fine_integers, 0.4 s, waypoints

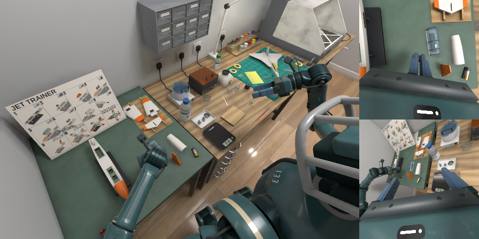R 429 -145 1109, 48 70 -53, 56 -71 -43, 110. L 446 339 890, 52 2 -86, -1 -100 -4, 6. Base. Camera 91 378 1582, 55 -28 -78, -42 -91 2
42946,-14496,110865,-22338,-4936,-9332,11000,44572,33887,88988,-29962,343,-8340,581,0,0,0

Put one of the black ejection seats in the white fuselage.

42946,-14499,110864,-22338,-4936,-9332,11000,45295,38278,90491,-28190,-6117,-7419,9,0,1,0
